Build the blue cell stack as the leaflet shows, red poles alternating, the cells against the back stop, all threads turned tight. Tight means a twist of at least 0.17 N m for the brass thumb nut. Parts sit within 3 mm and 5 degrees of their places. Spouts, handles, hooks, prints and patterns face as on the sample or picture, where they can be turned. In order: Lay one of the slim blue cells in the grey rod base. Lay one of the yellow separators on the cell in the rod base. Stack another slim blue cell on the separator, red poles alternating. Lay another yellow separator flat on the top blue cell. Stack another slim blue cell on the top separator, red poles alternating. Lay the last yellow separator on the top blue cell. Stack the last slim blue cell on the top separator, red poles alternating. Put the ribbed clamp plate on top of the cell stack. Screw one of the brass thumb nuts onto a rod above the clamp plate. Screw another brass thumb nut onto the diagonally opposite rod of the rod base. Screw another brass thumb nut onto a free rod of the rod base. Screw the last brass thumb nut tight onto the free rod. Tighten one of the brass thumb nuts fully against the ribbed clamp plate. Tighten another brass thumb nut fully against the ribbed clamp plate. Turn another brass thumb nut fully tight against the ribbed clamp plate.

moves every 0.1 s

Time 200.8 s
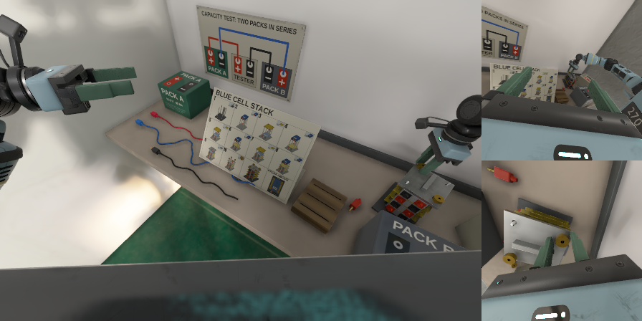C549 R644626352500600500522500598034e635546279 L454547342593507535536477410110e379589266

R500500500500448499500e500499500
R500500500500448499500
R499500500500448499500
R500500500500448499500
R501500500500448499500e500500500
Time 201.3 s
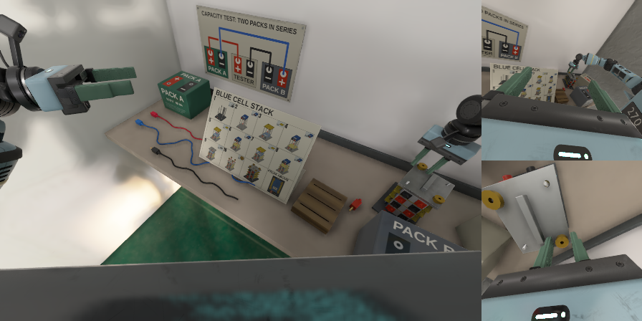C549 R644625352500600500431500572034e635547278 L454547342593507535536477410110e379589265

R500500500500449500500
R500500500500448500500
R500500500501448499500
R500500500501448499500e500499499
R500500499500448499500
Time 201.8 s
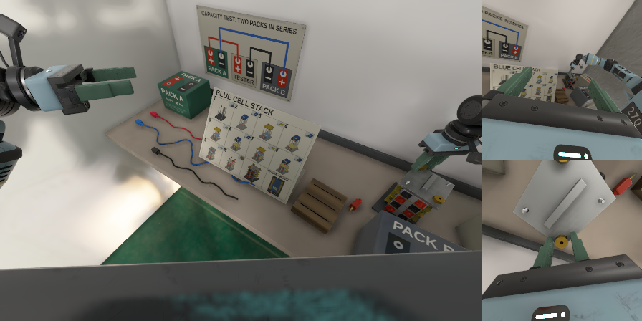C549 R644626352500600501400500492034e636547278 L454547342593507535536477410110e379589266

R500499500500448499500
R500502500500448499500
R501500501501449499500e500500500
R501500500500449499500
R500499500500448499500
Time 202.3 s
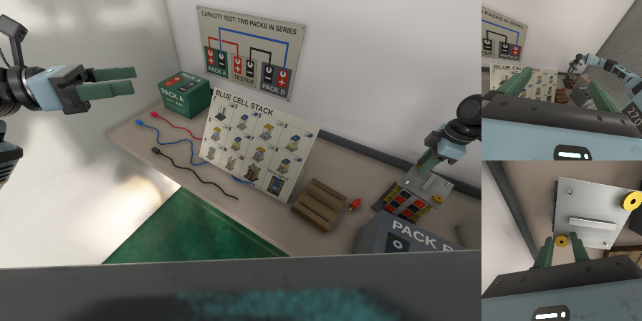C549 R644626352500600500460500408034e635548278 L454547342593507535536477410110e379589266

R500501499500448499500
R500500500501448499500e501499499
R500500500501448499500
R500499500500448499500
R500500500500448499500
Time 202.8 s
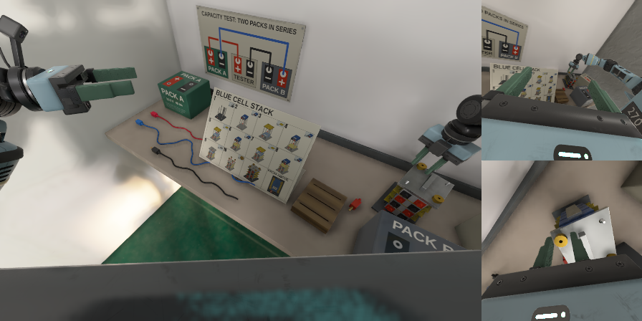C549 R644625352500600500554500416034e636549278 L454547342593507535536477410110e379589266

R500500500500448499500e500499501
R500500500500448499500
R500499501500452500500
R500500500500470500500
hold
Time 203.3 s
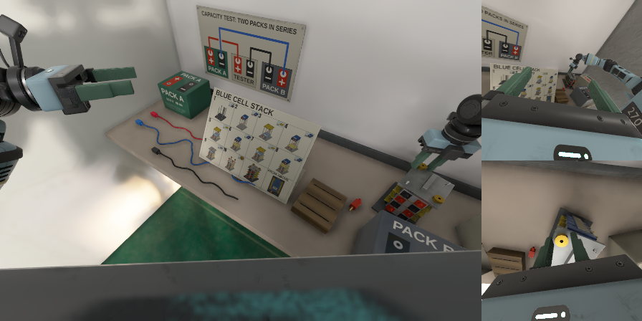C549 R644626352500600500597500476034e636549278 L454547342593507535536477410110e379589266

hold
hold
R500500500500500500487
hold
hold
hold
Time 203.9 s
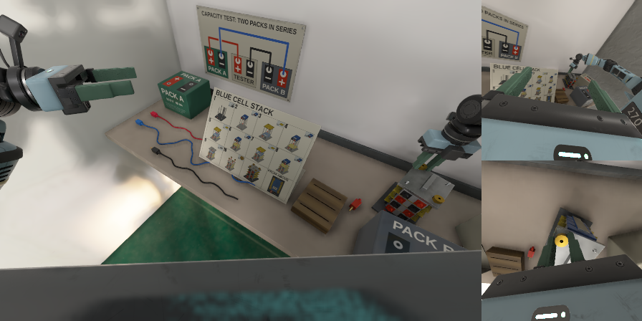C549 R644626352500600500597500476024e636549278 L454547342593508535536477410110e379589266

R500500500500512500500
R500500500500533501496
R500500500500547501500e500497500
R500500500500551501500
R500500500500552501500
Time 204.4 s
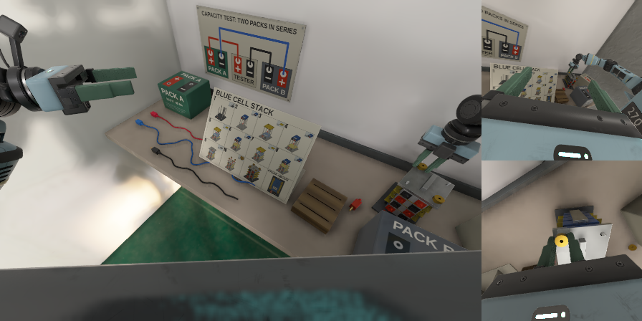C549 R644625352500600500566500425024e636549278 L454547342593507535536477410110e379589266

R501500500500552501500
R501500500500552501500e500497500
R501500500500552501500
R501500499500552501500
R501500499500552501500
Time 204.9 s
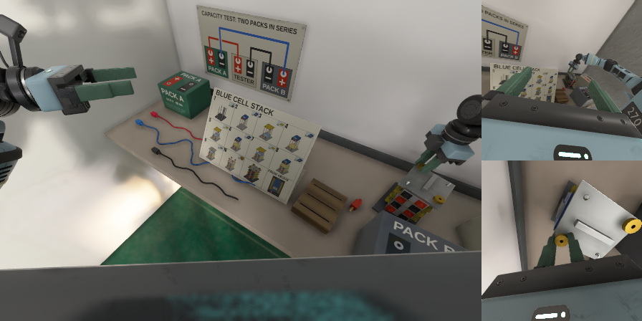C549 R644625352500600501474501404024e636548277 L454547342593507535536477410110e379589265

R501500499499552501500e499497501
R501500499499552501500
R500500499499552501500
R500500498499552501500
R500500498499552501500e499496501
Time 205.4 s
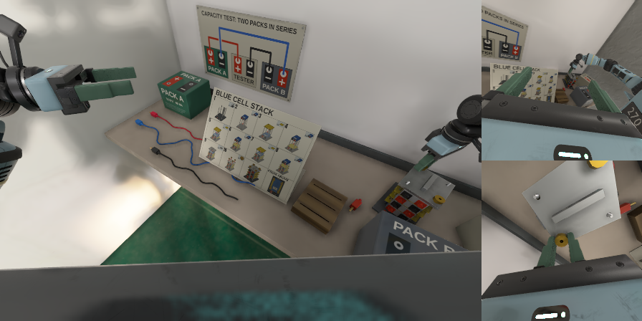C549 R644625352500600501405500468024e636548278 L454547342593508535536477410110e379589265

R500500498499552501500
R500500498499552501500
R499500498499552502500
R499500498500552502500e500497501
R499500499500552502500
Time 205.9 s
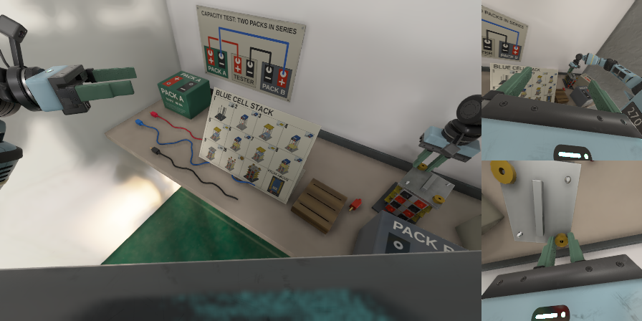C549 R645626352500600501421500561024e635547278 L454547342593508535536477410110e379589265

R499500499499552502500
R499500499499552501500
R499500499500552501500e500497500
R499500499500552501500
R498500499500552501500
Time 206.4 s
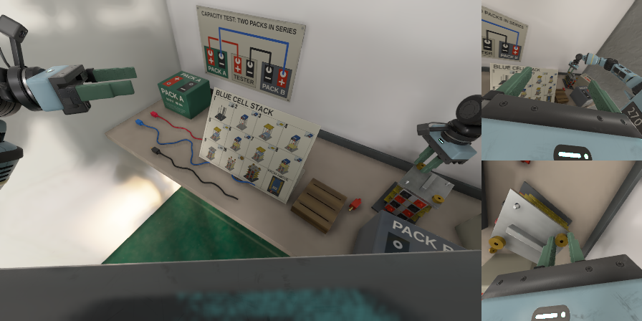C549 R645626352500600500508499600024e635546279 L454547342593507535536477410110e379589266

R498500500500552502500
R498500500500552502500e499497502
R499500500500552501500
R499500500499552501500
R499500500499552502500
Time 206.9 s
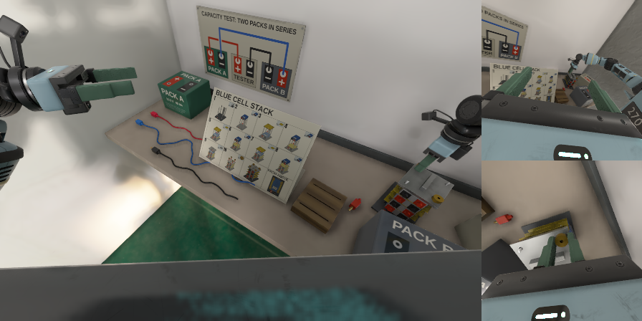C549 R645626352500600500587500549024e635545279 L454547342593508535536477410110e379589266

R499500500500540501500e500497502
R499500501500520501500
hold
hold
hold
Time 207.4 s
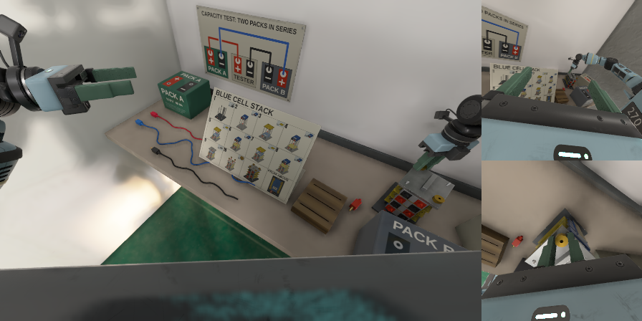C549 R645626352500600500599500513024e634544280 L454547342593507535536477410110e379589266

R499500501500499500510
hold
hold
hold
R501500499500488500500
